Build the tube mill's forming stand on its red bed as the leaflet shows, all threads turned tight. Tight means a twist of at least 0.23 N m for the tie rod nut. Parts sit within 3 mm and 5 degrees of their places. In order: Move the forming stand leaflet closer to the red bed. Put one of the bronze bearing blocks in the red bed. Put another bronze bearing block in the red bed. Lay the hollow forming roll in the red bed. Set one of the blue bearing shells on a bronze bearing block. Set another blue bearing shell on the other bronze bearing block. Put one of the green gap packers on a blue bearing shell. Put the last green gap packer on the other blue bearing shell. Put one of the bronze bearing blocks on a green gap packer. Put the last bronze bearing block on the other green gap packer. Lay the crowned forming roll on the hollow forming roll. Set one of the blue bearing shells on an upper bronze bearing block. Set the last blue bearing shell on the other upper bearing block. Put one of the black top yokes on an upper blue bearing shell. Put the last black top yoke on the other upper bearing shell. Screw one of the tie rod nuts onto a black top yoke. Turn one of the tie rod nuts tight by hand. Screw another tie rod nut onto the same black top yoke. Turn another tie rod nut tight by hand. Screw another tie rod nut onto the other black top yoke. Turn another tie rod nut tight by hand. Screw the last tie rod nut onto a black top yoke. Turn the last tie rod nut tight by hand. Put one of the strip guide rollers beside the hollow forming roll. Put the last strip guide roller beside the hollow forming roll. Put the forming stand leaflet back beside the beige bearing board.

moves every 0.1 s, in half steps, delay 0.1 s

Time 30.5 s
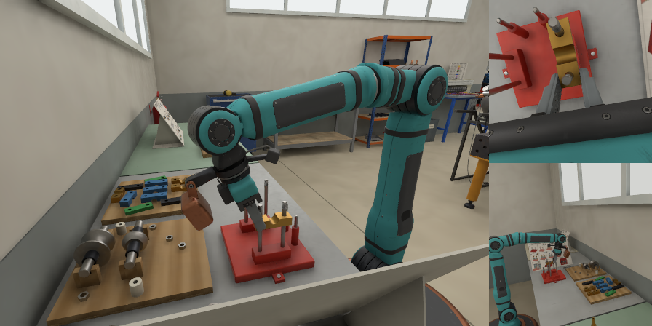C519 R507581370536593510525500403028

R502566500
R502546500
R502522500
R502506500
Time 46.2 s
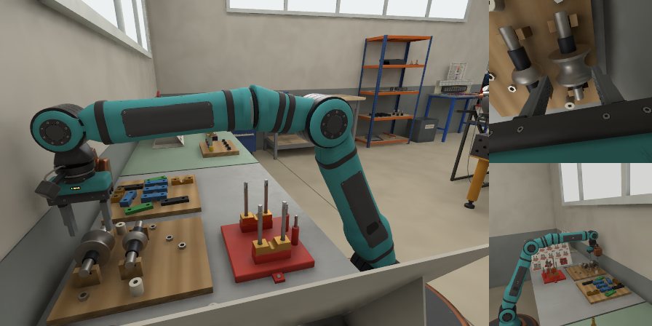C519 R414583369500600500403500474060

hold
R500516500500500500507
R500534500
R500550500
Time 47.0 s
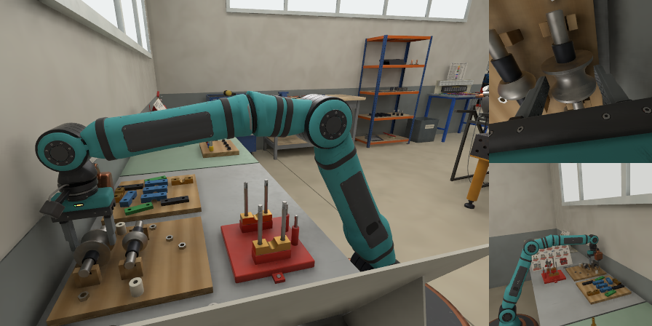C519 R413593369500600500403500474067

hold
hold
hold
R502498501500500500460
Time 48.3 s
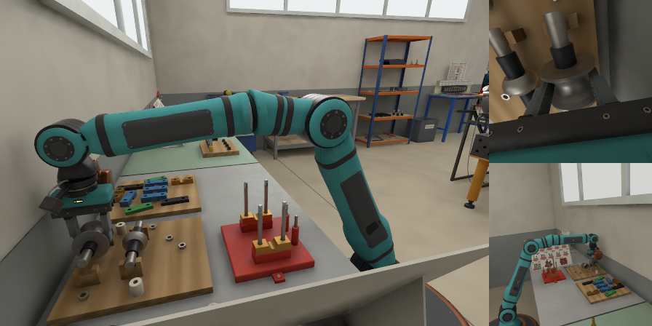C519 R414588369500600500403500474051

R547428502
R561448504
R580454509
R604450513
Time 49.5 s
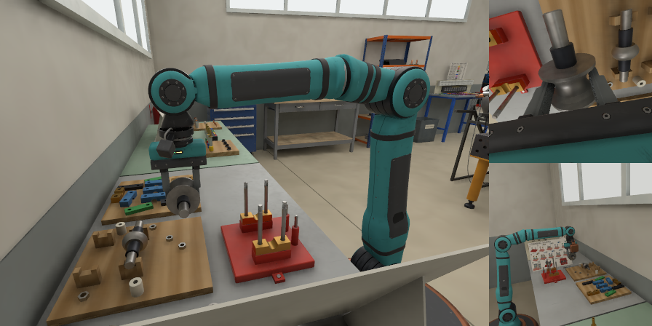C519 R468566377500600500403500474050

R631472528
R631472528
R629472528
R621476526
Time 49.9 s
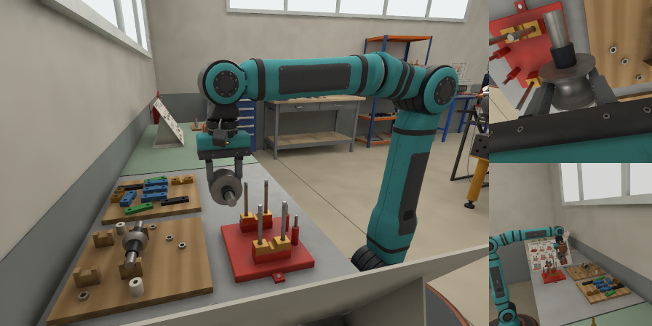C519 R491563382500600500403500475050

R608484522
R580496517
R553506510
R526506505
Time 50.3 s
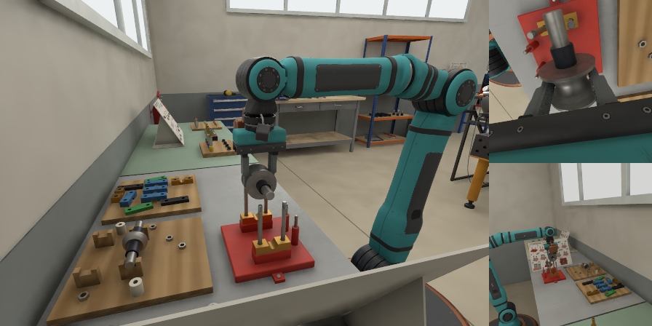C519 R509562386500600500403500474050

hold
R504492501
hold
hold
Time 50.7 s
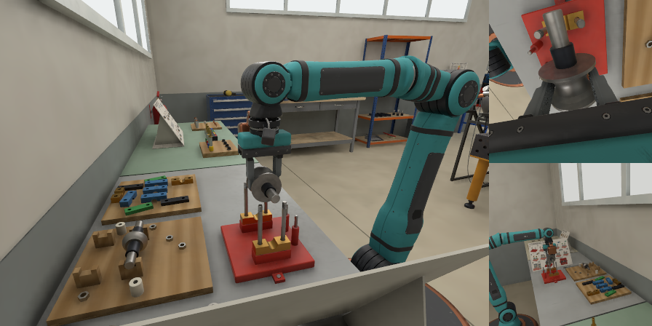C519 R510564386500600500403500474050

hold
R502510501
R501530498
R501554498500502500500
R502568499
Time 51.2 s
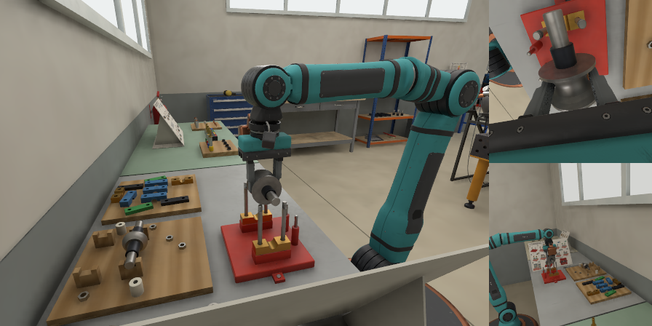C519 R510567386500600500403500474050

R502578501
R504580501
R502568500
R504550501
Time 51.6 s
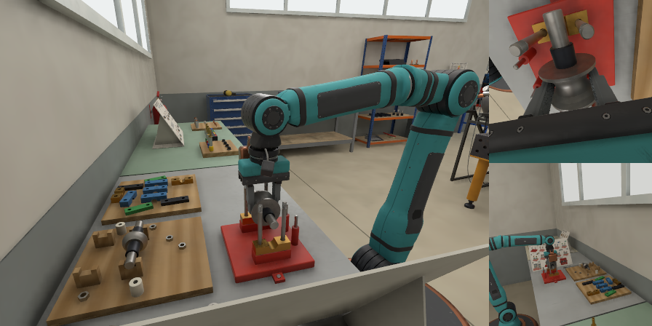C519 R510582386500600500403500475050

R502532500
R501520502
R501516502
R502514500
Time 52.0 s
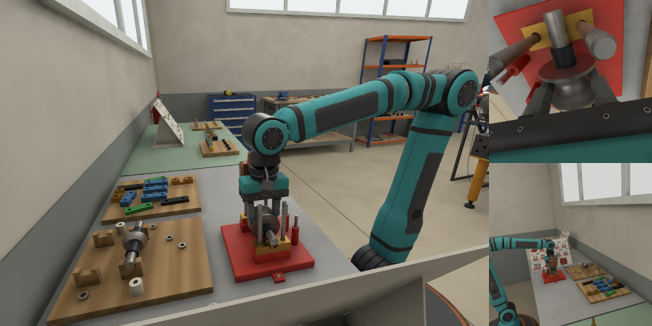C519 R510591386500600500403500475050

R502506500
hold
hold
R502502500500500500510
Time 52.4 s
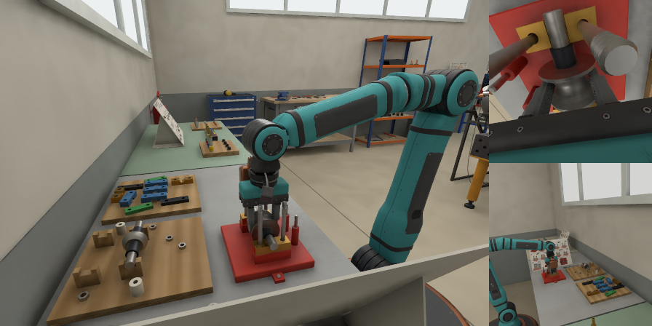C519 R510594386500600500403500475050

R502502500500500500509
R502502500
hold
R502494500
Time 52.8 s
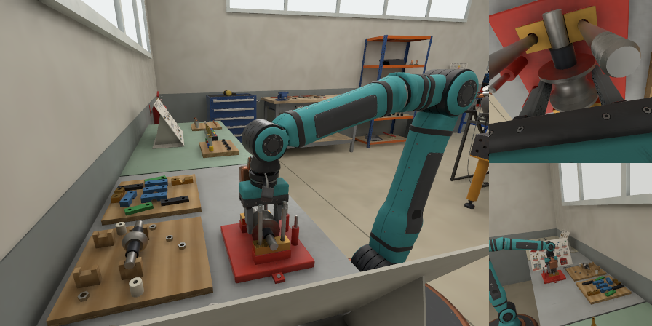C519 R510594386500600500403500475059

R502472500
R502446500
R502410500
R502388500
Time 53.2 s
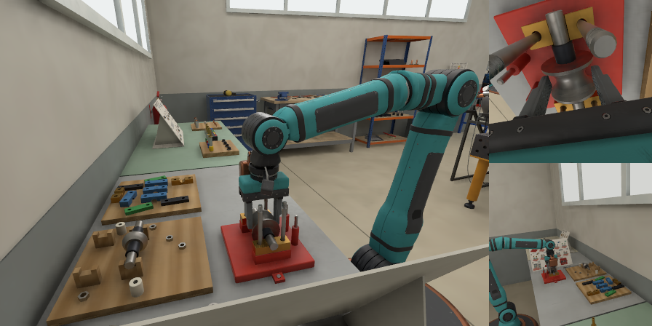C519 R510588386500600500403500475059

R502380500
R500388502500498500500
R482412514500490500500
R460438527500480500500
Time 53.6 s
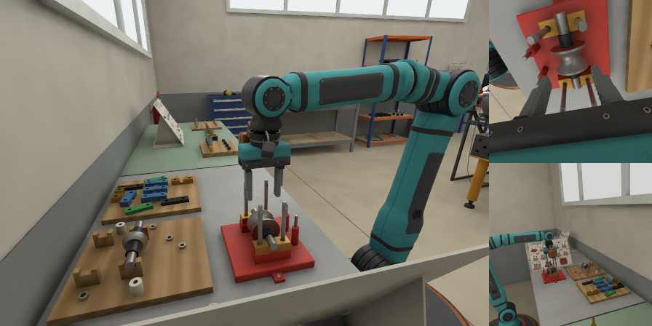C519 R510569386500600500403500475059

R439464541498472499500
R428482549500466500500
R436492547500468500500
R444496539500472500500
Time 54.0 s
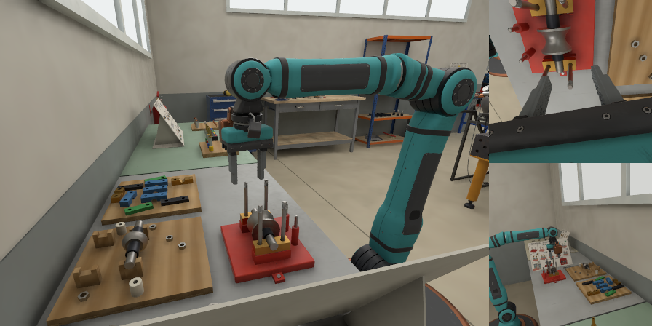C519 R499562393500600500409500458059

R438500545500470500500
R418504555502462501500
R401510567502452501500
R395516571502448501500
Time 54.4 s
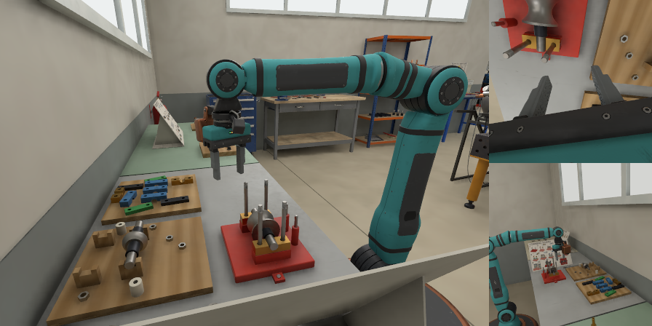C519 R487563402501600500420500440059

R394520574499446502500
R393524574500446503500
R393530573501446502500
R394536571501448502500
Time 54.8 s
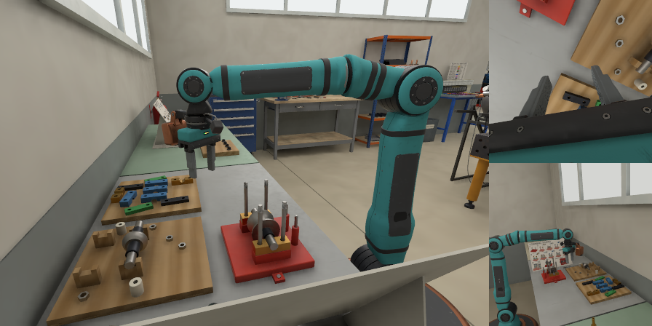C519 R467567414500600499444500417059

R395540570501448502500
R397544571501448502500
R400548567501446502500
R400550568501448502500
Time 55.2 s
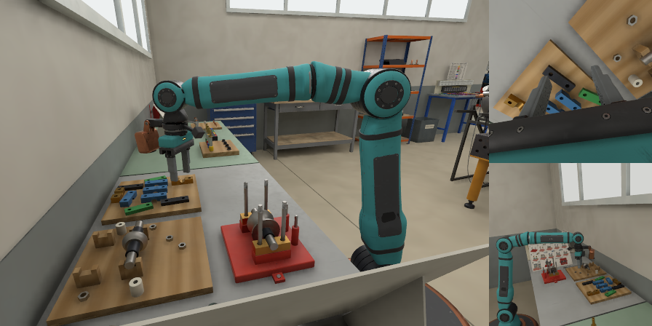C519 R448574427500600500474500404059

R402552565500448500500
R404554564500450500500
R412554560500452502500
R421554553500458502500
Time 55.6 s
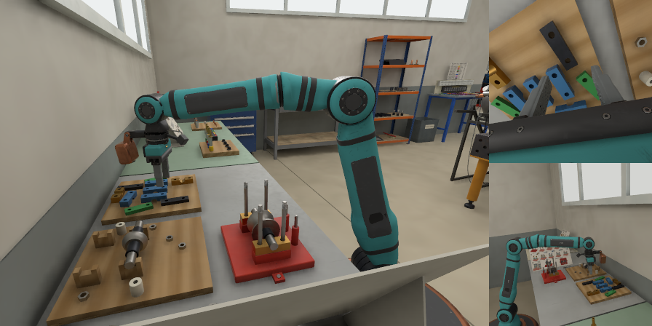C519 R430584439501600499506499400059

R442550539502468502500
R461544526502480500500
R481528512502490502500
hold
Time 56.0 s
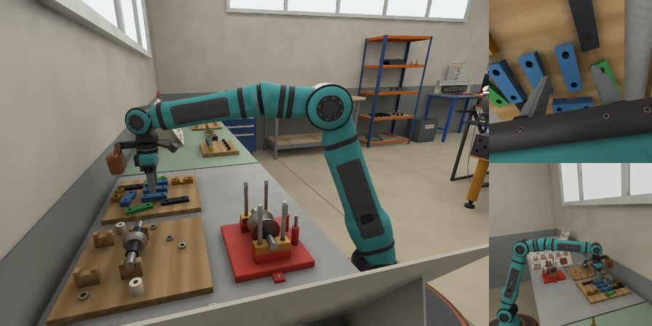C519 R420593446500600500524500403059

hold
R502496499500500500500
hold
hold
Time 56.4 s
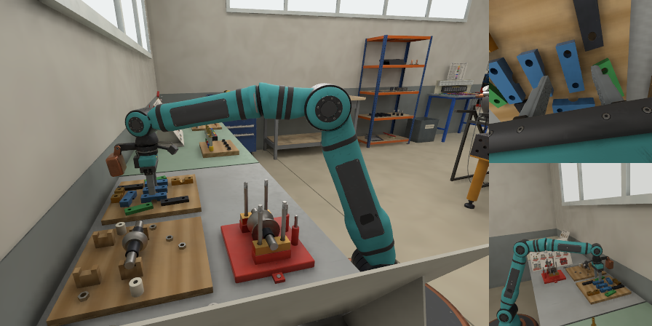C519 R420594446500600500525500403059

R502496499500500500479
hold
hold
hold
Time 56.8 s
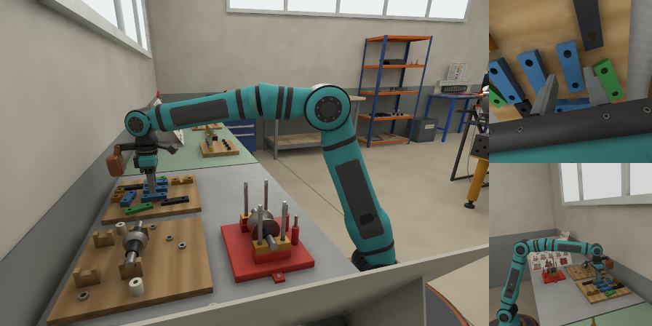C519 R420594446500600500525500403038

R502500499
R501512496
R501526496
R501530496500498500500
R503526497
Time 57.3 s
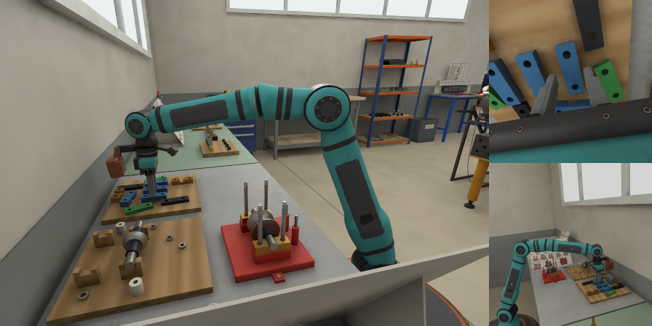C519 R419596446500600500525500403038

R502514499
R502504499
hold
hold
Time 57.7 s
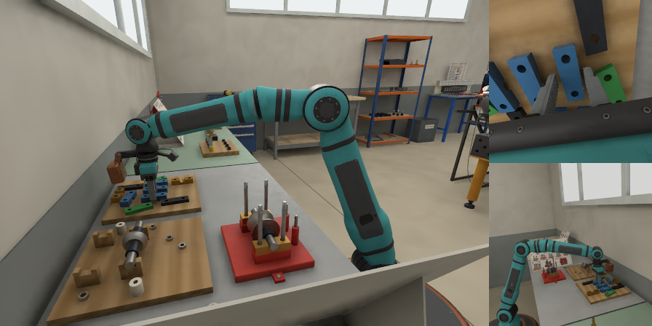C519 R419600446500600500526500403038

hold
hold
hold
R503496497
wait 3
R502498499500500500462
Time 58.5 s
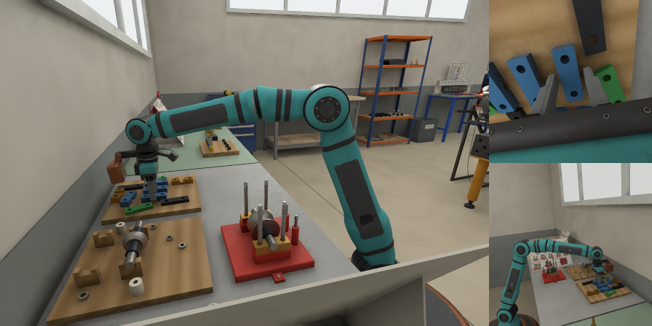C519 R420600445500600500526500403038

hold
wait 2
R502494499
R502476499
R505454495
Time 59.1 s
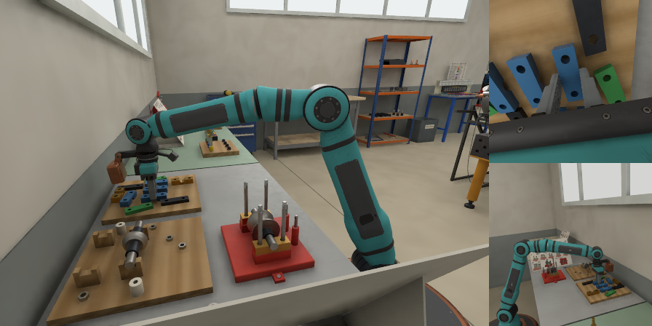C519 R420600445500600500526500403028

R518436478
R536432458
R549440439
R557450432
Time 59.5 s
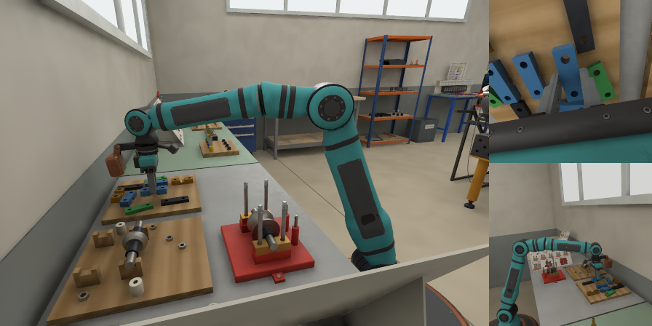C519 R422592442500600500526500403028

R551464439
R542474449
R548474443
R562468430
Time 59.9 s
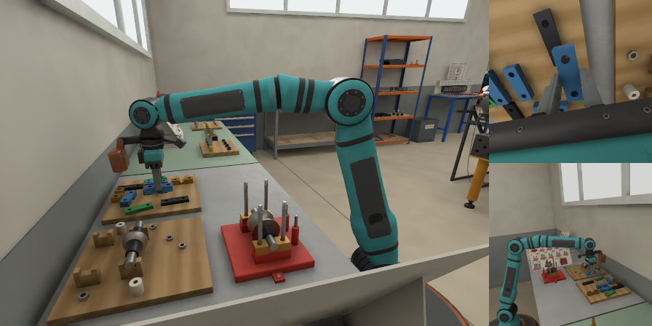C519 R431585432500600500526500403028

R580460416
R588458410
R594458411
R595460414
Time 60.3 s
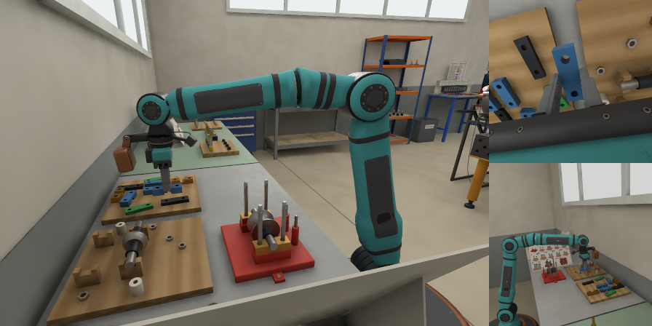C519 R443580418500600500526500403028

R599460417
R603460418
R606462421
R609462426
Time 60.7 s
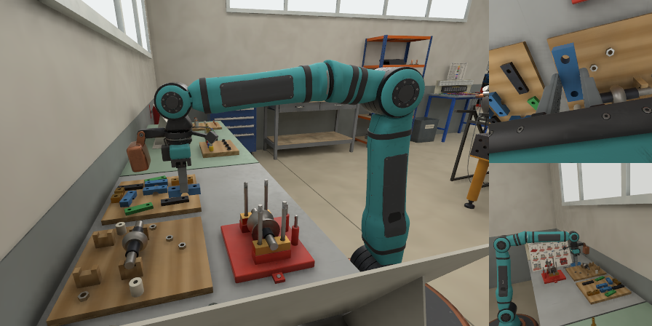C519 R460573403500600500526500403028

R610464430
R611464432
R615466435
R616466438
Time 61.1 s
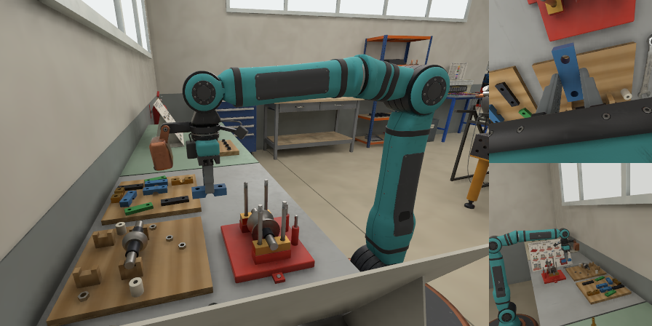C519 R479567390500600500526500403028

R615466440
R613468441
R606472445
R594480450
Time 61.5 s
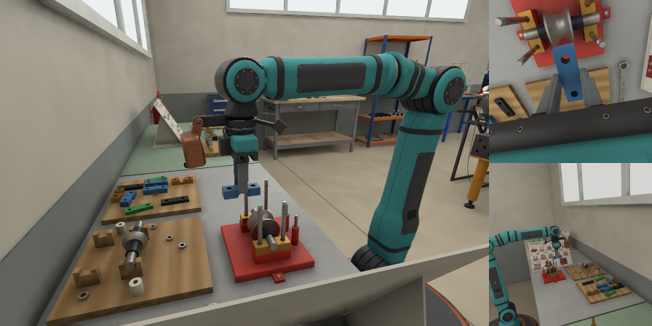C519 R500562379500600500526500403028

R572496463
R548508476
R524510488
hold
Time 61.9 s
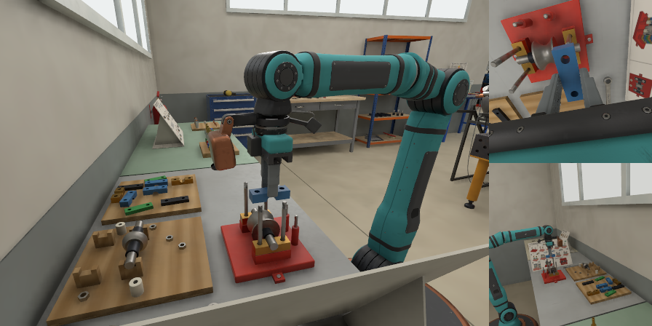C519 R513561372500600500526500403028

hold
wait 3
R501498502
hold
R501498502
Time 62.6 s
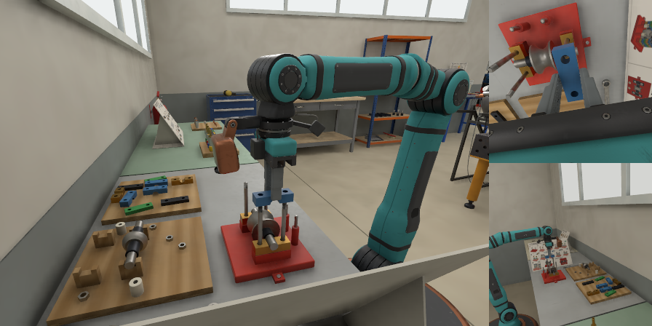C519 R514562371500600500526500403028

hold
hold
R501502502
R503510503
R504516501
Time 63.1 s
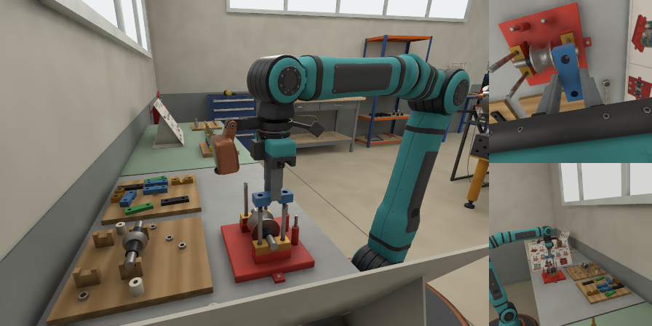C519 R514563371500600500526500403028

R502520501
R502532501
R502546501
R502562501
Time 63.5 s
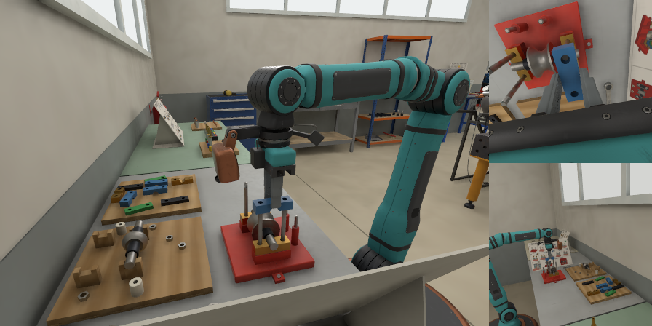C519 R514568371500600500526500403028

R502572501
R502576501
R501570502
R501554502
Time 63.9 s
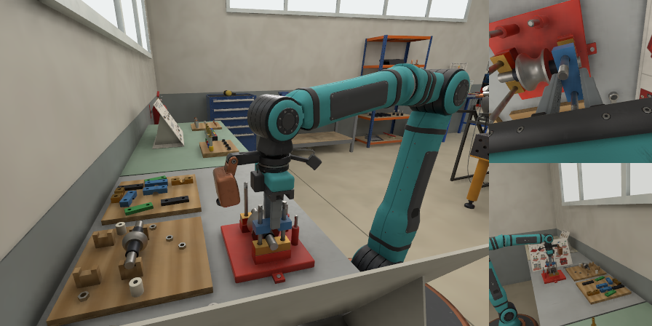C519 R514581371501600500526500403028

R502538501
R504518501
hold
hold
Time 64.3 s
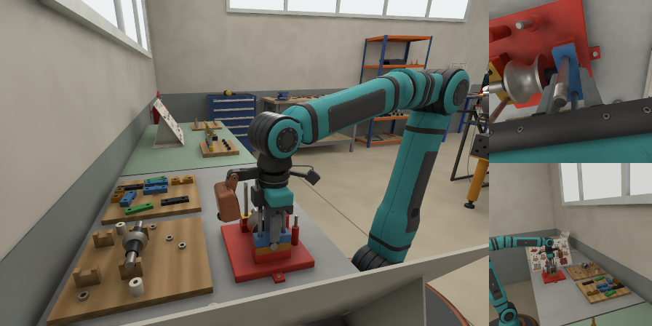C519 R514588371500600500526500403028

hold
R502498501500500500510
hold
hold
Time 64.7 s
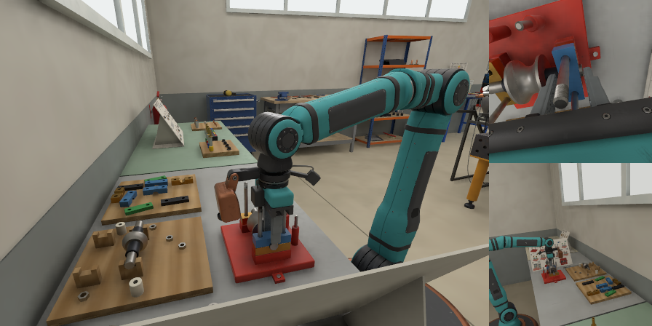C519 R514588371500600500526500403038

hold
R502484501
R502460501
R502426501
R501396502
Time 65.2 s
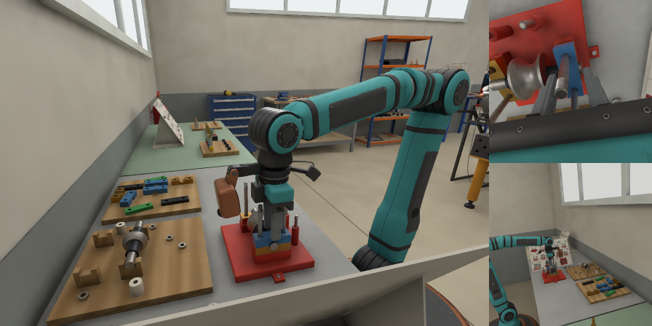C519 R514584371500600500526500403038

R499386504
R494394509
R483422516
R475454524
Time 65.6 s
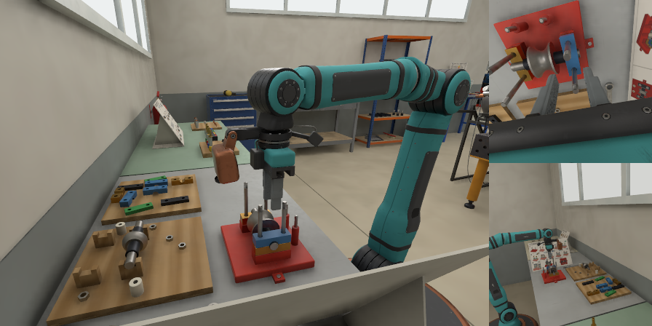C519 R514565372500600499526500403038

R461484537
R444500554
R428510568
R415516579
